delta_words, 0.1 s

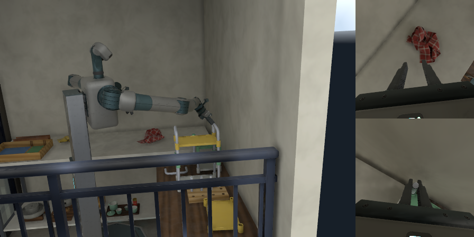R 246 712 2263, 56 78 27, 44 0 -90, 15. L -438 648 2533, 29 90 32, 75 0 -66, 46. Base. Camera 972, -1 27 96, 100 5 0

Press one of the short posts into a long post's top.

R left 1 down 14 close 14 L right 0 B500500500
